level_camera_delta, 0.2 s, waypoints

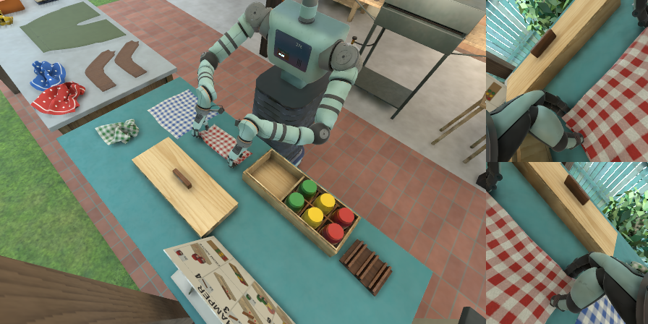R -135 841 721, 17 97 18, -65 24 -72, 37, tips 12 15 105, 18 65 105, 4 65 105. L 29 842 570, 17 97 18, 66 -25 71, 36, tips 13 -15 104, 18 -65 105, 3 -64 105. Base. Camera 1646, 6 83 55, 100 -7 0

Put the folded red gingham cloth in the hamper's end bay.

R498499498500500500503t500498500i500501500m500501500 L498499498500500500503t500502500i500499500m500499500 B500500500
